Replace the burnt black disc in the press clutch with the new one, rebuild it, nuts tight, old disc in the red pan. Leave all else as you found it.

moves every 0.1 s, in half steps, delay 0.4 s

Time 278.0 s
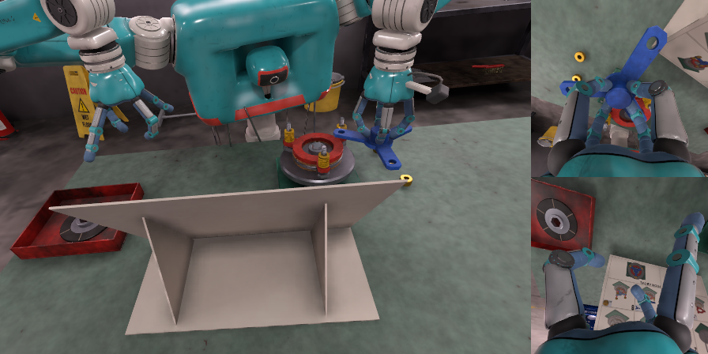C540 R432562365500600500588500452053t500467613i592500612m500533614r404500608e364523387 L546572370500600499477499403030t500522623i522500623m500479623r479500622e594510423

L439504555
L458510540
L478506522
hold
hold
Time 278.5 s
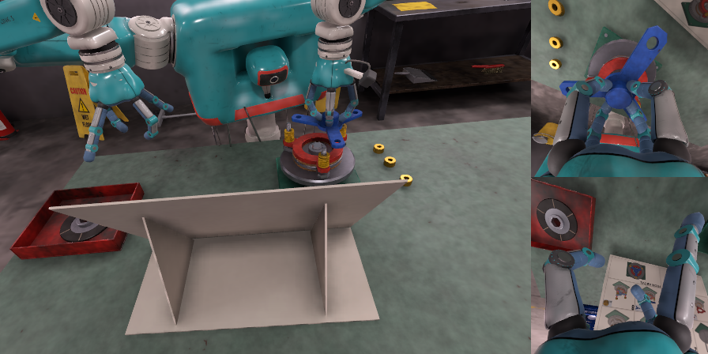C540 R432562365500600499588499452053t500467613i592500612m500533614r404500608e364522387 L525572389500600499477499403030t500522623i522500623m500479623r479500622e588504422

hold
L502504501
L503512502m499524487r520500490
L502518504501500498500
L501518503
L499520502
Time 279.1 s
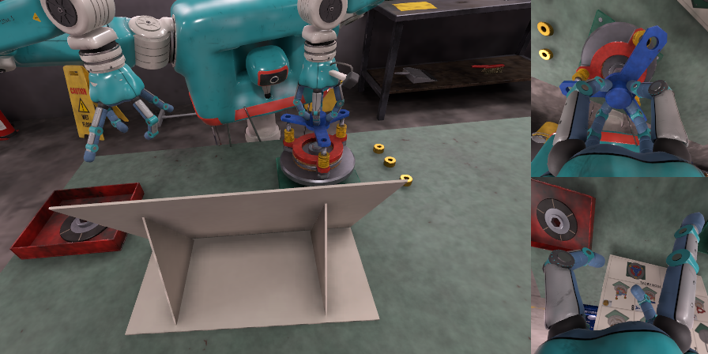C540 R432562365500600499588500452053t500467613i592500612m500533614r404500608e364522387 L521574392500600500477500403030t500522623i522500623m500479623r479500622e585503420

L499520502
L499510502
Lt500485493m499524487
Lm499524487
Lm499524487
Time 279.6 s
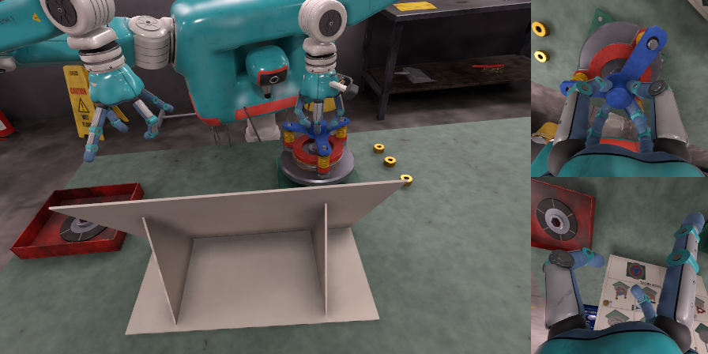C540 R432562365500600499588499452053t500467613i592500612m500533614r404500608e364522387 L522580392500600500477500403030t500522623i522500623m500479623r479500622e585507419

L502502501t500488495i481500491m499519491r516500493
Lt500496499i493500498m500507498r506500498
L502500501t500501500i501500500m500499500r499500500
Lt500502500i502500500m500498500r498500500
Lt500503500i503500500m500497500r497500500
L499494502t500503500i503500500
L501484503m500498500r498500500
L506462506500496500500m500498500
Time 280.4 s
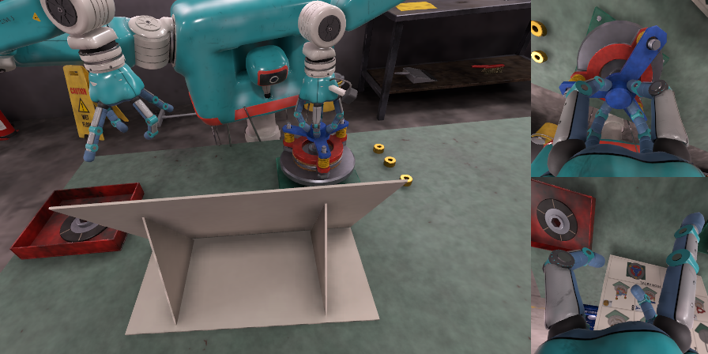C540 R432562365500600499588499452053t500467613i592500612m500533614r404500608e364522387 L522582392500600500477500403033t500523623i524500624m500477623r478500623e585507418

L517446510500490500500m500498500r498500500
L549454527500480500500
L585474544500470500500
L604490553500460500500r499500500e587486580
L605502554500452500500e582490589
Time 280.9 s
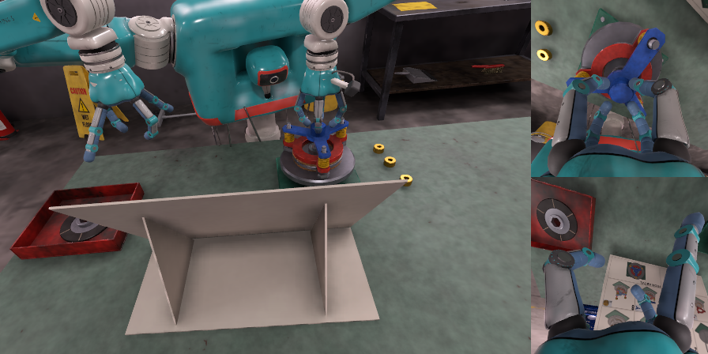C540 R432562365500600499588499452053t500467613i592500612m500533614r404500608e364522387 L523577393500600500480500402039t500527623i527500623m500474623r474500623e586506419

L599518552500448500500t500501500
L592538548500448500500
L577568539501450498500
L557592529501452498500
L542600523501456498500
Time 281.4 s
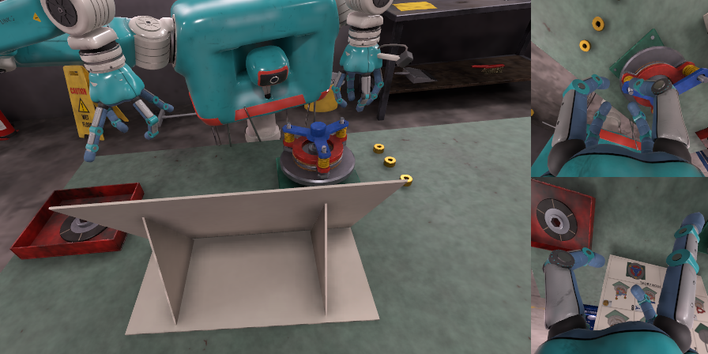C540 R432562365500600499588499452053t500467613i592500612m500533614r404500608e364523387 L547573405500600500515500401040t500527623i527500624m500473623r473500623e605501437

L537598520500462500500e519548500
L526582515500472500500
L514562511498482499500
L506532506
hold
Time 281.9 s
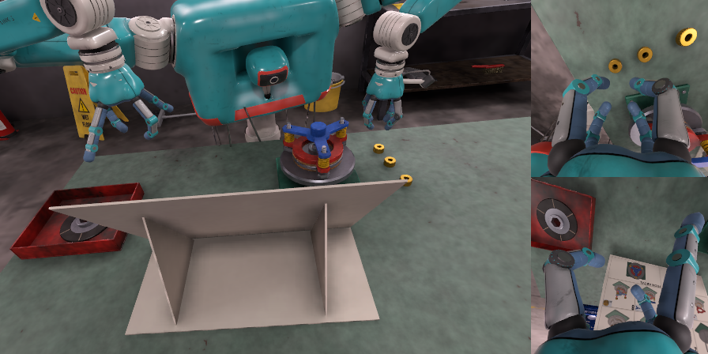C540 R432562365500600499588499452053t500467613i592500612m500533614r404500608e364523387 L564596414500600501557500418041t500527623i527500624m500473623r473500623e618511449

L500498500500500500500
hold
L500500500t500496500i495500500m500505500r504500500
L498514499t500495500i494500500m500506500r505500500
L498528496t500495500i494500500
L498532496t500495500i494500500m500506500r505500500
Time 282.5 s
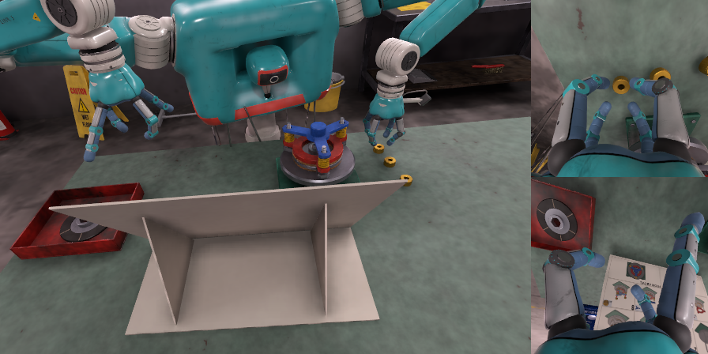C540 R432562365500600499588499452053t500467613i592500612m500533614r404500608e364522387 L567607415500600500566500425041t500527623i527500624m500473623r473500623e620518448

L498526499t500495500i494500500m500506500r505500500
L499514502t500495500i499500500m500506500r505500500
Lt500499500i500500499m500501499r505500500
Lt500498499i495500498m500505498r503500499
L499500502t500494497i488500495m500510495r508500496
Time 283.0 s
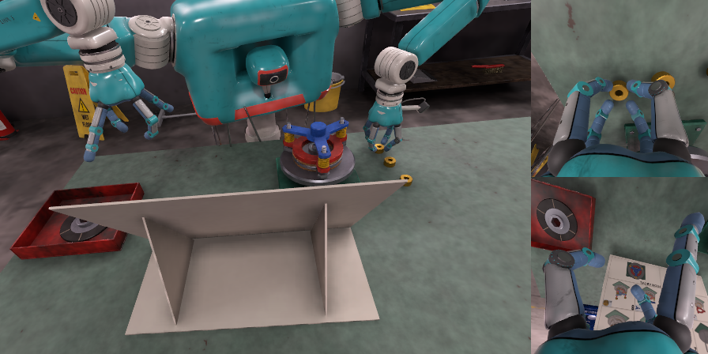C540 R432562365500600499588499452053t500467613i592500612m500533614r404500608e364522387 L567613414500600500566500425030t500522623i521500624m500479623r478500623e620522446

Lt500490495i483500493m500515493r512500494
Lt500492496i487500494m500512494r510500495
Li488500495m500511495
L500494500
L498476499500498500500t500492497
L496450500500492500500m500510496e495466509
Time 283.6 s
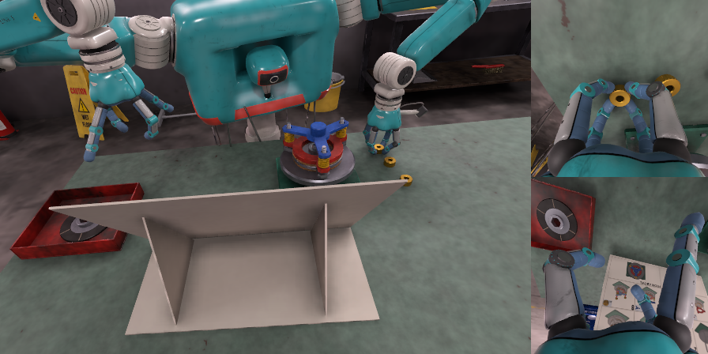C540 R432562365500600499588499452053t500467613i592500612m500533614r404500608e364522387 L567615414500600500566500425023t500519623i518500623m500483623r481500623e620523445

L484424495500476500500e489452507
L471404490500462500500m500511495e482448503
L458398484500450500500t500491496i486500494m500513494r512500495e475446495
L451400480500442500500t500490495i485500493m500515493r513500493e466442487
L445402479501438498500t500489495r514500493
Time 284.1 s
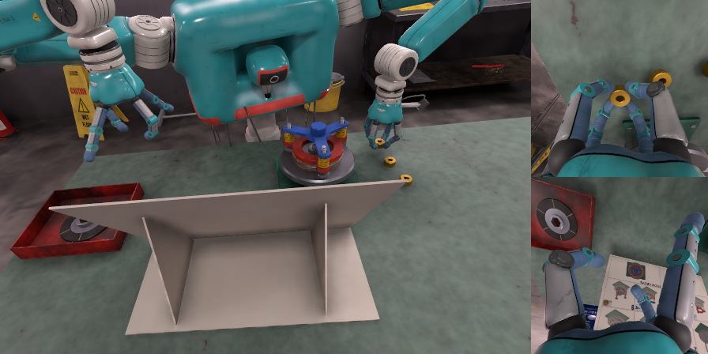C540 R432562365500600499588499452053t500467613i592500612m500533614r404500608e364522387 L566608414500600500570500428024t500519623i518500623m500482623r481500623e619520446

L440408476500436500500
L429428471500442500500i485501493
L421454469500450500500i485501493r514501494
L434488474500464500500
L455514482500478500500
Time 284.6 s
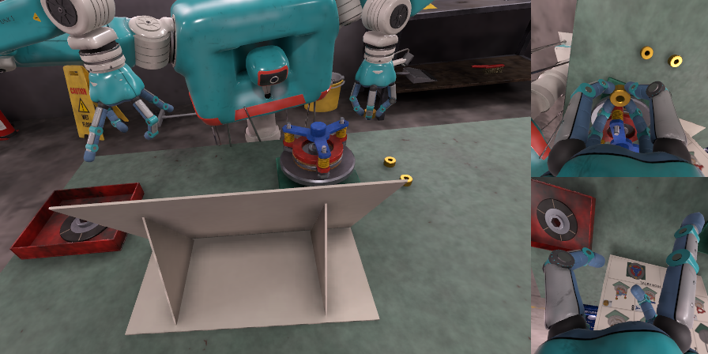C540 R432562365500600499588500452053t500467613i592500612m500533614r404500608e364522387 L554581409500600500596500472023t500519623i518500623m500483623r482500622e612504445

L479514492500490500500
L494504499499496502500
hold
hold
L499504502
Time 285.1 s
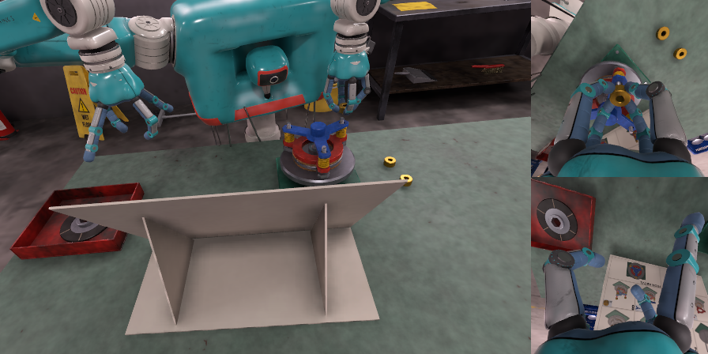C540 R432562365500600499588499452053t500467613i592500612m500533614r404500608e364522387 L537576402500600501600500507023t500519623i518500623m500483623r481500623e598497433

L496512502
L499514502
L501514503
L499516502
L499514502
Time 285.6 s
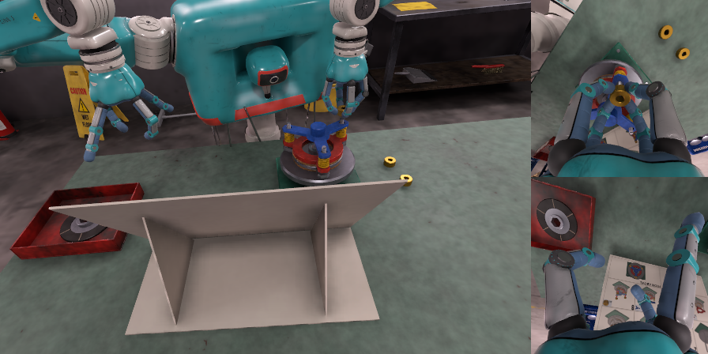C540 R432562365500600499588499452053t500467613i592500612m500533614r404500608e364522387 L537577402499600500600501508023t500519623i518500623m500483623r481500623e597498432

L499506502i485501493r514501493
hold
hold
L500500500501528498500t500487494i481501491m500518491r517501491
L500500500500560500500t500486493i480501490m500519490r518501490e500508496
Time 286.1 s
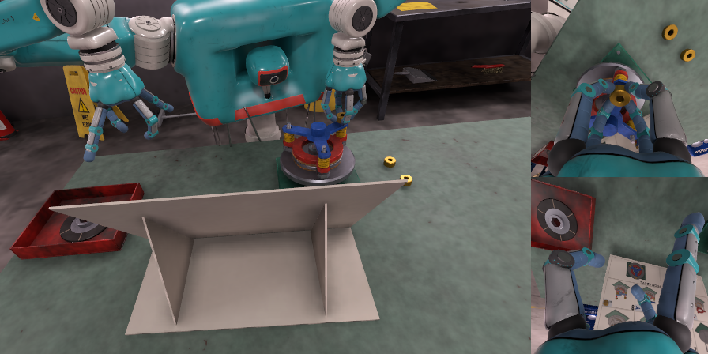C540 R432562365500600499588499452053t500467613i592500612m500533614r404500608e364522387 L537581402499600500600501508023t500519623i518500623m500483623r482500623e597500430

L500500500500588500500i480501490r518501491
L500500500500606500500i480501490r518501491
L500498500500614500500i480502490r518502491
L500498500499616502500i480502490r517502491
L498500499499616502500i480502490r518502491e509520496
L498498499500616500500i480502490r517502491
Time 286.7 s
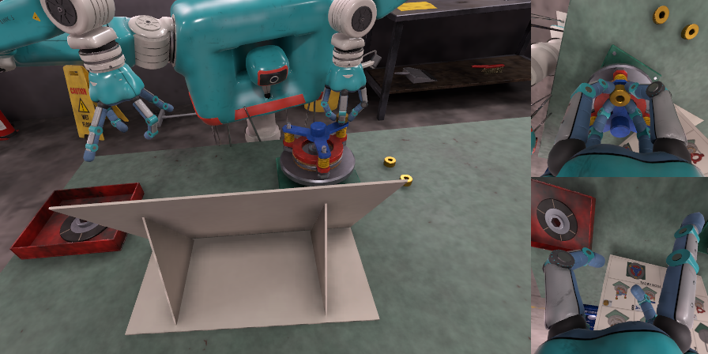C540 R432562365500600499588499452053t500467613i592500612m500533614r404500608e364522387 L537581402500600500595500468023t500519623i518500623m500483623r482500622e597501430

L498498499500616500500i480502490r517502491
L498500499501616503500i480502490r517502491
L497498501501616503500t500486493i480502489m501519490r517502491e507520497
L496498500499618502500i480502489m501519490r517502491
L496498500499618502500i479502489m501519490r517502491
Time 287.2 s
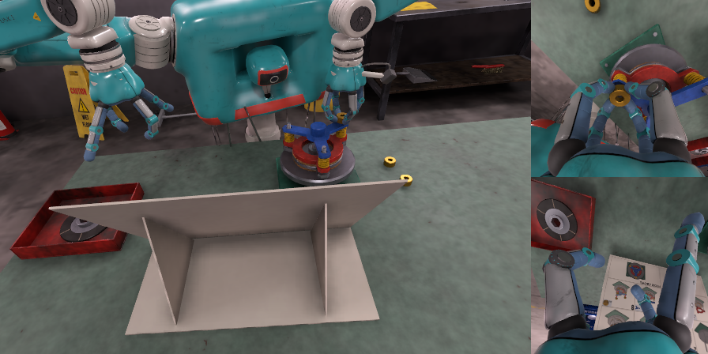C540 R432562365500600499588499452053t500467613i592500612m500533614r404500608e364522387 L537581403500600500516500401022t500519623i518500623m500483623r482500622e600507428

L496498500502616501500i480502489m501519490r518502491e503516495
L496498500502616501500i480502490m501519490r518502491
L495498501499616502500i480502490m501519490r518502491
L495498501499618502500i480502490m501520490r518502491e502514497
L495498501502618501500i480502490m501520490r518502491
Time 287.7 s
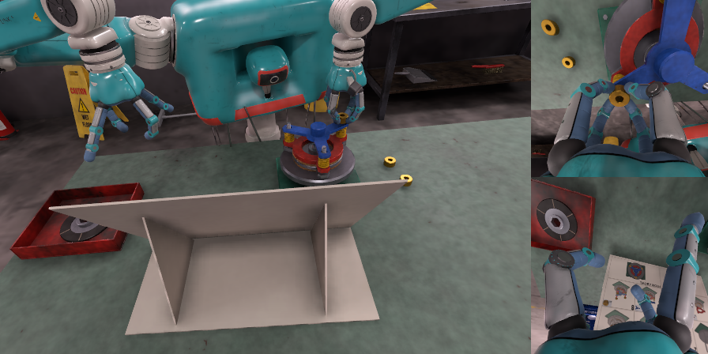C540 R432562365500600499588500452053t500467613i592500612m500533614r404500608e364522387 L537582402500600500420500440022t500518622i518500623m500483623r482500622e602513428

L495498501502616501500i480502490m501520490r518502490
L496498502501616503500i481502490m501520490r519502490
L496498502501618503500i481502490m501520489r519502489e504518498
L496498502500616500500i481502490m501520490r519502490
L496498502500616500500i481502490m501520490r519502490
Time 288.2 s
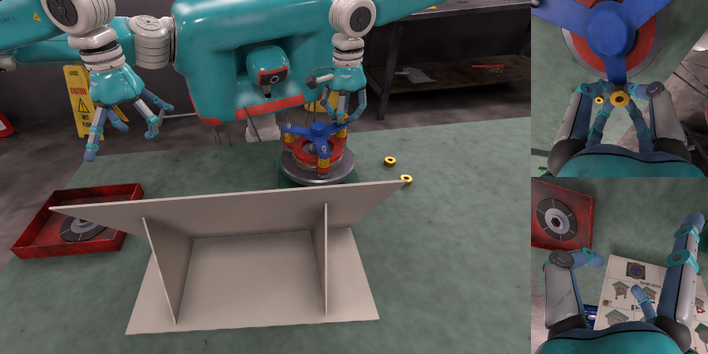C540 R432562365500600499588499452053t500467613i592500612m500533614r404500608e364522387 L537582402501600500411501545022t500518622i517500623m500482623r482500623e603517427

L496498502502616501500i481502490m501519490r519502490e498510496
L496498502502616501500i481502490m501519490r519502490
L496498502500614500500i482502490m501519490r519502490
L496498502499596502500i482502490m501519490r519502490
L497498501500572500500i482502491m501518491r519502490
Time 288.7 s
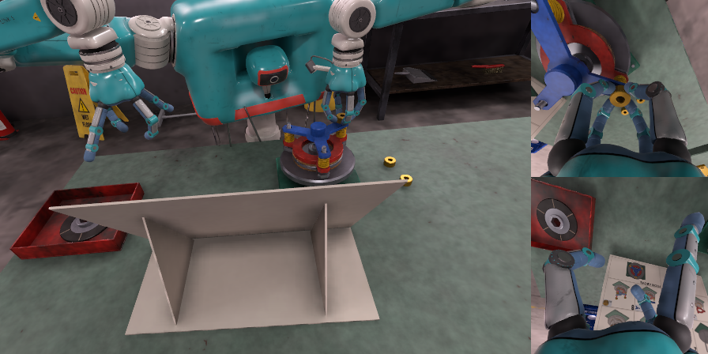C540 R432562365500600499588499452053t500467613i592500612m500533614r404500608e364522387 L537582402500600500499500600022t500518622i517500623m500483623r481500623e604522426

L499498502500540500500i482502491m501518491r519502490
Li482502491r519502490
Li482502491r519502490
Li482502491r519502490
Lt500489495i486502494m500514494r515502493
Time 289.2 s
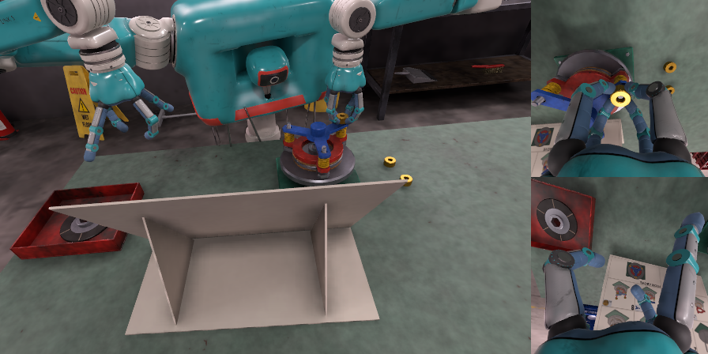C540 R432562365500600499588499452053t500467613i592500612m500533614r404500608e364523387 L537582402500600500580500561022t500519623i517500623m500483623r481500623e604525425

L497498501500492500500t500496498i495501498m500505498r505501498
L497498501500482500500t500501500i501500500m500499500r499500500
L497500501500468500500t500502500i502500500m500498500r498500500e496488500
L499500502500450500500t500503500i503500500m500497500r497500500
L501498503500422500500t500503500i504500500m500495500r496500500
L502494501500398500500t500504500i506500500m500494500r496500500
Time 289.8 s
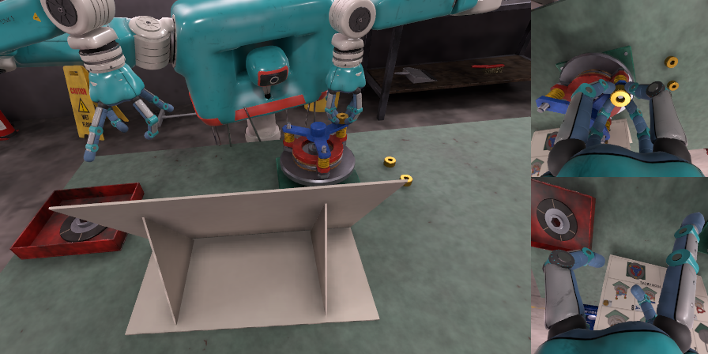C540 R432562365500600499588499452053t500467613i592500612m500533614r404500608e364523387 L537582402500600500581500558023t500519623i517500623m500483623r481500623e604525425

L502494501501390498500t500502500m500495500
L503496502501388498500
L503496502500386500500e503484507
L503494502498386499500
L501496503498386499500
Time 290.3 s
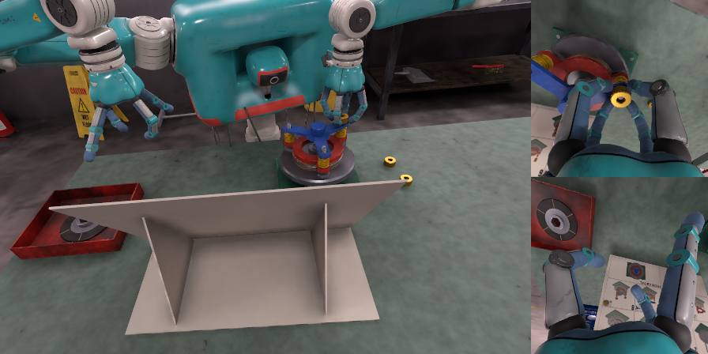C540 R432562365500600499588500452053t500467613i592500612m500533614r404500608e364523387 L537582402500600500535500594033t500524623i522500623m500478623r476500623e604523426

L499498502500386500500e498486503
L500496500500386500500
L500496500500386500500
L499498502500386500500e492480502
L499498502501386498500
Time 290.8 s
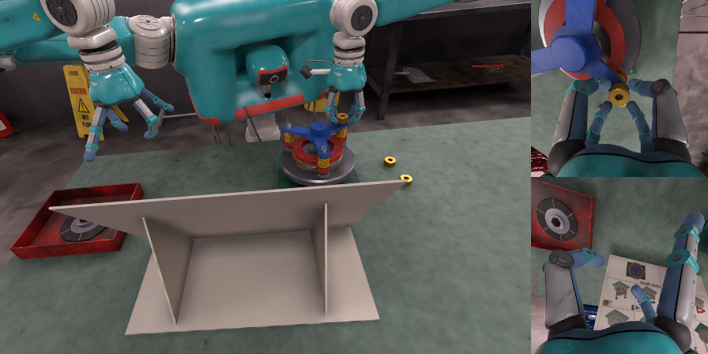C540 R432562365500600499588499452053t500467613i592500612m500533614r404500608e364522387 L538581402500600500434500575037t500525623i525500623m500475623r475500623e604519427

L499498502499386497500
L499498502498388499500
L501498503498388499500
L501496503500386500500e491478504
L499496502500386500500
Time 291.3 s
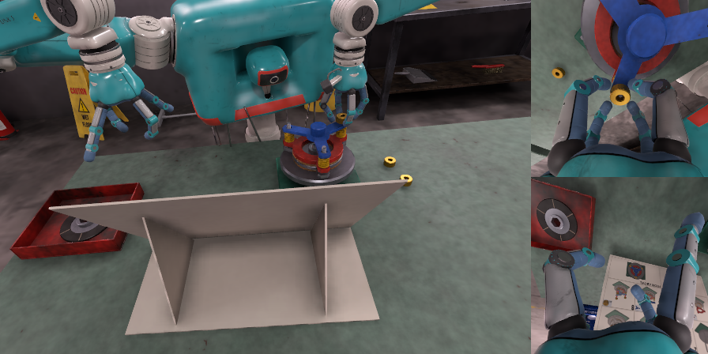C540 R432562365500600499588499452053t500467613i592500612m500533614r404500608e364522387 L538581402500600500402500478037t500525623i525500623m500475623r475500623e603514428

L500498500498386499500
L502498501498386499500
L499498502500386500500
L499498502500386500500e491478504
L500496500501386498500
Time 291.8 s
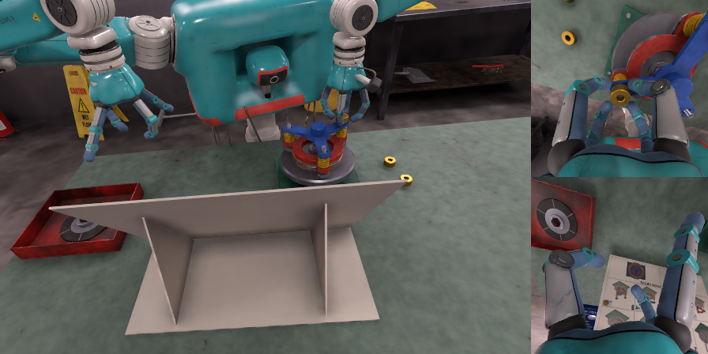C540 R432562365500600499588499452053t500467613i592500612m500533614r404500608e364522387 L537581402500600500472500404037t500525623i525500623m500475623r475500623e602509429

L499496502501386498500
L499498502498390499500
L501498503498408499500e490478505
L501498503500430500500
L500498500500462500500
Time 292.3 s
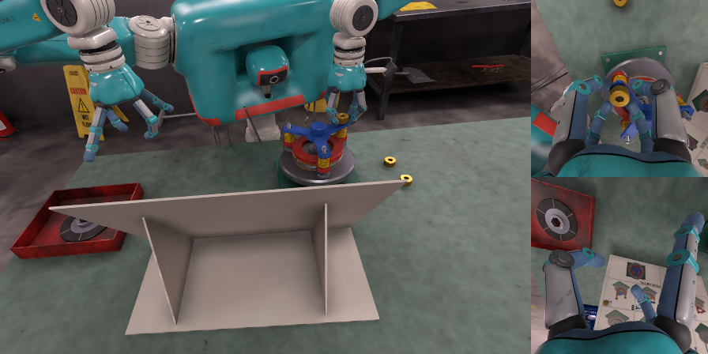C540 R432562365500600499588499452053t500467613i592500612m500533614r404500608e364522387 L538581402500600500571500430037t500525623i525500623m500475623r475500623e599504430

L500498500500488500500
hold
hold
L499496502500506500500t500495500i495500500m500505500r504500500
L499496502500512500500
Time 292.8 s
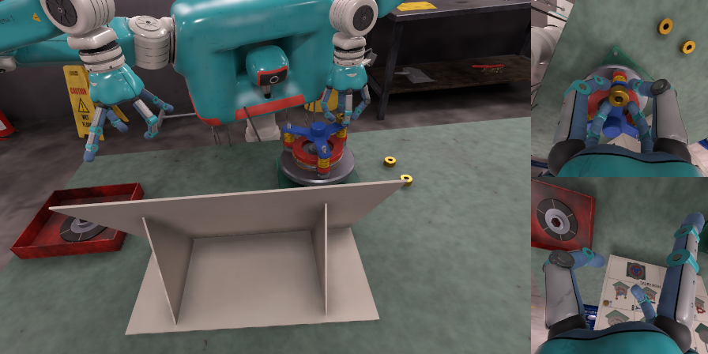C540 R432562365500600499588499452053t500467613i592500612m500533614r404500608e364522387 L538581402500600500600500497037t500525623i525500623m500475623r475500623e597500431

L499498502500512500500t500495500i494500500m500505500r504500500
L499498502500508500500t500495500i494500500m500505500r505500500
L499498502500506500500t500495500i494500500m500501500
L500498500500506500500t500495500i494500500r505500500
L500498500500506500500t500498499i495500498m500505498r503500499
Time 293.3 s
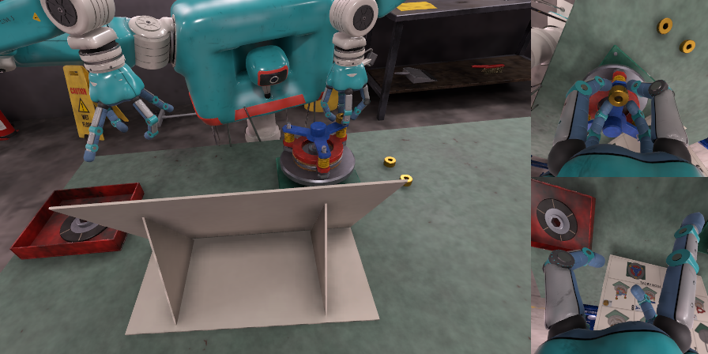C540 R432562365500600499588499452053t500467613i592500612m500533614r404500608e364522387 L538581402500600500600500493030t500522623i522500623m500478623r477500623e597500431

L500498500500510500500t500493496i488500493m500514494r510500495
L499500502500532500500t500488493i481500489m500521490r517500491
L500498500500558500500t500487493i479500488m500522489r519500490
L500498500500584500500m500521489
L499498502499602502500
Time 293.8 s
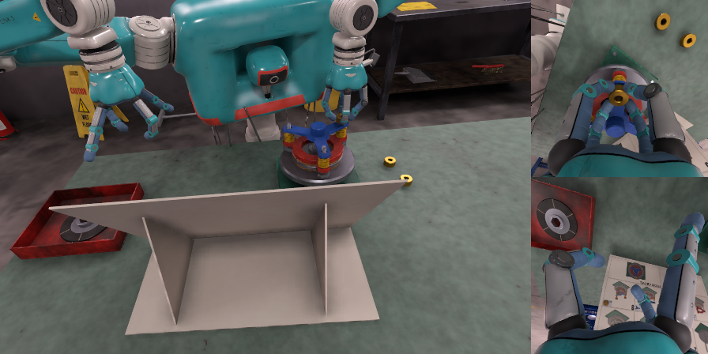C540 R432562365500600499588499452053t500467613i592500612m500533614r404500608e364522387 L538581402500600500599500487025t500517624i518500625m500479624r481500624e597500430

L501496503499610502500e510518499
L501498503500610500500t500490494i483500491m500517491r515500492
L501498503500612500500t500491496i485500493m500515493r514500494
L501498503502612501500t500489495i483500492m500517492r516500493e507516497
L501496503500612500500t500488494i481500490m500519491r517500491
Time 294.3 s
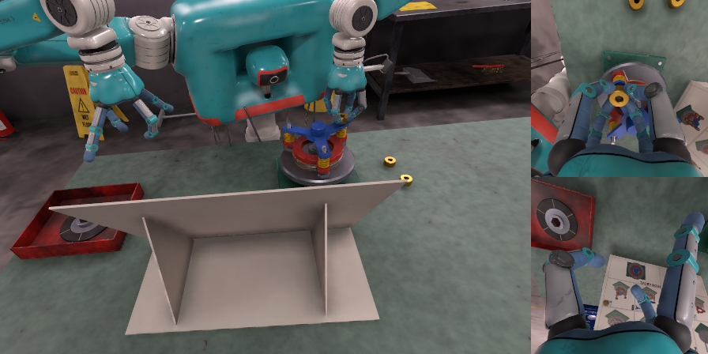C540 R432562365500600499588499452053t500467613i592500612m500533614r404500608e364522387 L537581402500600500573500432022t500516623i517500623m500481623r482500623e600504430

L501498503500610500500t500487493m500520490r519500490
L501498503500610500500i481500489
L502498504500612500500
L502498504500612500500e505514499
L502496504500612500500
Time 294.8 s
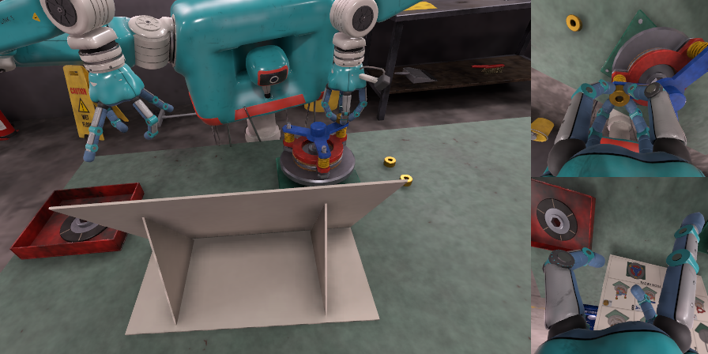C540 R432562365500600499588499452053t500467613i592500612m500533614r404500608e364522387 L537581402500600500477500403022t500517623i517500623m500481623r481500623e601509429

L502498504500612500500
L502498504500612500500
L503496502500610500500e503512499
L503496502501610498500
L503496502501610498500
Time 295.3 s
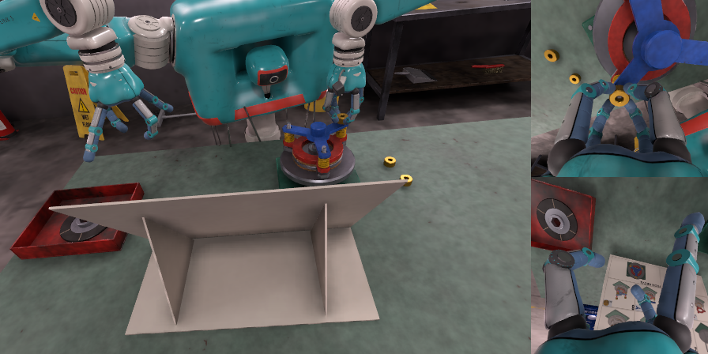C540 R432562365500600499588499452053t500467613i592500612m500533614r404500608e364522387 L537581402500600500404499471022t500517623i517500623m500482623r482500623e603514428

L503498502500612500500
L502498501500612500500e501510498
L502496501500610500500
L503496499502610501500
L503496499500612500500
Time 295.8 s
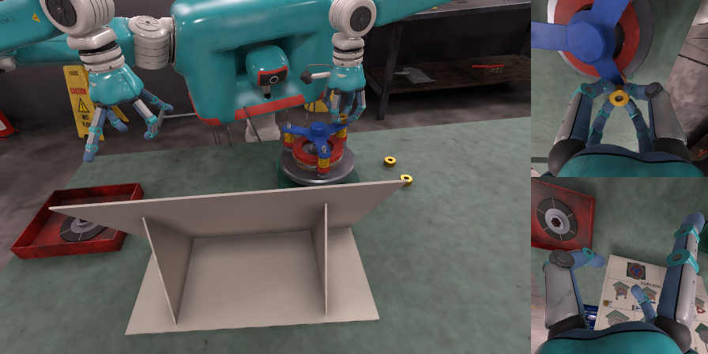C540 R432562365500600499588499452053t500467613i592500612m500533614r404500608e364522387 L537581402500600500427500568022t500517623i517500623m500482623r482500623e604519427

L502496501500612500500e499508497
L500496500500608500500
L500496500500590500500
L500496500500568500500
L500496500500538500500
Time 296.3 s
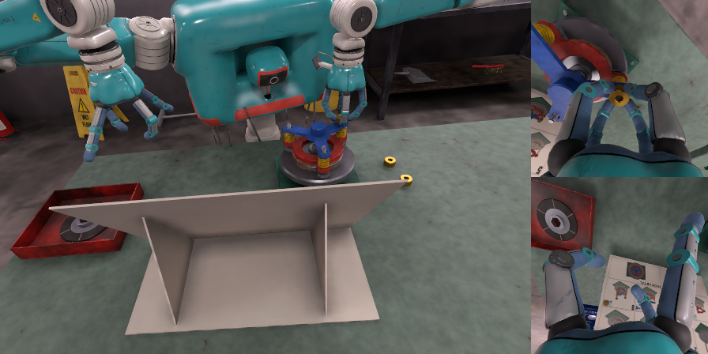C540 R432562365500600499588499452053t500467613i592500612m500533614r404500608e364523387 L537581403500600500523500597022t500517623i517500623m500482623r482500623e605523426

hold
L500496500500502500500
hold
hold
L500496500500492500500t500490495i485500492m500515493r514500493
